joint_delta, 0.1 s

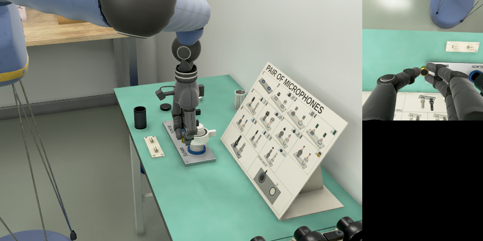R joints 97 66 -115 125 -73 -9 65, 556 -399 924, 0 0 -100, 12 99 0, 10, tips 0 -16 177, 15 17 178, -15 16 178. Torso joints 793. Base. Camera 138 -1417 1576, 32 82 -48, 93 -37 0

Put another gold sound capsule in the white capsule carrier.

R513447517481487530536490t500506497i500496499m500495498 B500500500
